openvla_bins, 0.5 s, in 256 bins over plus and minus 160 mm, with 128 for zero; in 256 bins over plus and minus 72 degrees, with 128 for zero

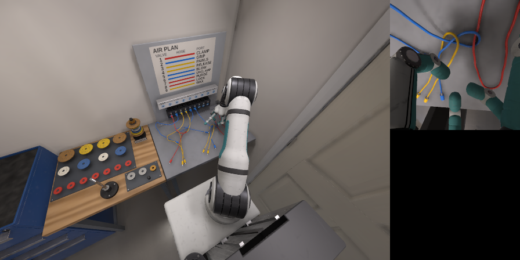R 171 -62 1009, -19 75 64, 75 53 -40, 33, tips 0 -24 132, 113 -36 130, 14 20 133, -14 20 132, -111 -36 131. Base. Camera 820, 0 -64 -77

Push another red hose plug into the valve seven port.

136 78 161 161 165 163 54 128 128 128 128 128 128 128 128 128 128 128 128 128 128 128 128 128 128
